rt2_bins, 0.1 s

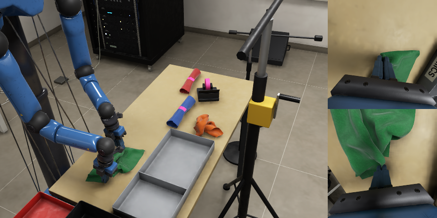R 427 -163 16, -21 0 -98, 98 0 -21, 3. L 380 38 17, 21 1 -98, 98 -1 20, 7. Base. Camera 1189 -912 1165, -40 69 -60, 89 46 -6

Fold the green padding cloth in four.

0 128 128 129 128 128 128 255 128 128 128 128 128 128 234 128 128 128
